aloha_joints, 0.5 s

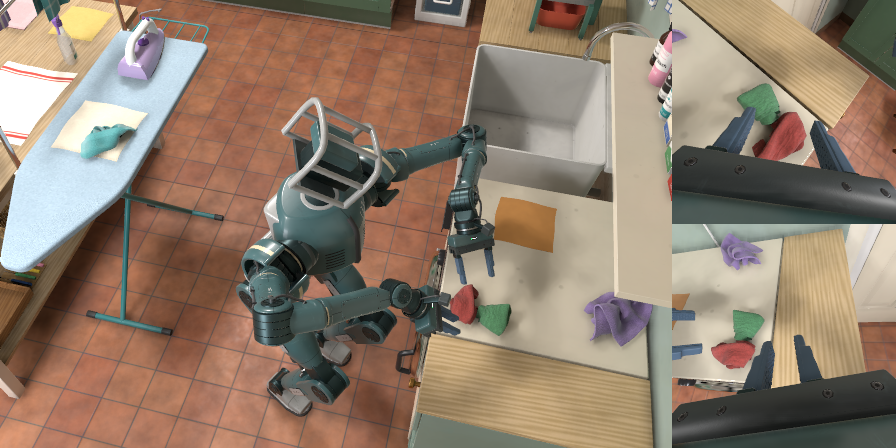R joints 141 35 -125 119 -93 34 53, 484 -45 1034, 59 45 -67, 60 -80 0, 26. L joints 92 63 -74 131 76 -65 38, 448 144 990, 58 -41 -70, -57 -82 0, 70. Torso joints 282. Base. Camera 739 -856 2458, -37 49 -79, 79 61 0
[1.608, 1.100, -1.298, 2.294, 1.322, -1.141, 0.670, 0.64, 2.456, 0.615, -2.177, 2.078, -1.623, 0.601, 0.933, 0.24, 0.282, 0.000, 0.000, 0.000]

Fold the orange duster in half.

[1.608, 1.101, -1.297, 2.294, 1.323, -1.140, 0.670, 0.64, 2.456, 0.614, -2.177, 2.078, -1.623, 0.602, 0.934, 0.24, 0.282, 0.000, 0.000, 0.129]
